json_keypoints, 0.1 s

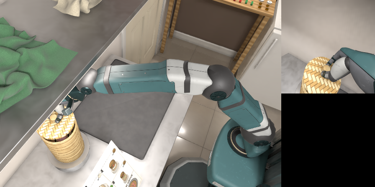R 710 345 335, 1 32 -95, 100 6 3, 7, tips 16 31 124, 16 60 125, 7 45 63. Base. Camera 300 545 1016, 24 -54 -81, -87 -49 7
{"arm": {"points": [708.2, 306.5, 448.6, 696.3, 344.3, 334.5, 722.9, 345.9, 335.4], "thumb": [15.6, 30.8, 123.9], "index": [15.6, 60.4, 125.0], "middle": [6.6, 44.5, 62.9]}, "base": [0.0, 0.0, 0.000]}

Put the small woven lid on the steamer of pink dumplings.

{"arm": {"points": [708.0, 306.4, 448.5, 699.8, 344.6, 334.6, 719.7, 345.8, 335.3], "thumb": [16.5, 39.5, 121.7], "index": [16.6, 52.8, 122.5], "middle": [6.6, 44.6, 63.0]}, "base": [0.2, 0.0, 0.000]}
